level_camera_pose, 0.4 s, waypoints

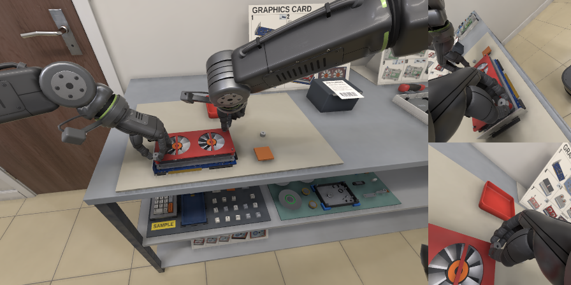R 31 320 386, 0 100 -1, 21 1 98, 7, tips 14 29 104, 20 47 105, 5 50 105, -8 33 52, -17 33 47. L -135 321 282, -2 100 -1, -98 -2 -19, 7, tips 12 -30 104, 21 -48 105, 5 -51 105, -8 -34 51, -17 -33 46. Base. Camera 386, 0 71 71, 100 0 0
R508580347500600499521501598007t500500500i500500500m500500500r500500500l500500500 L466580320498600499402498481007t500500500i500500500m500500500r500500500l500500500 B500500500

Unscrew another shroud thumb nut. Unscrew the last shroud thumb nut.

R508580347500600499430501571000t500511496i498494498m500491496r500500497l500500497 L466580320500600499461499408000t502487495i498507497m500507497r500500498l500500498
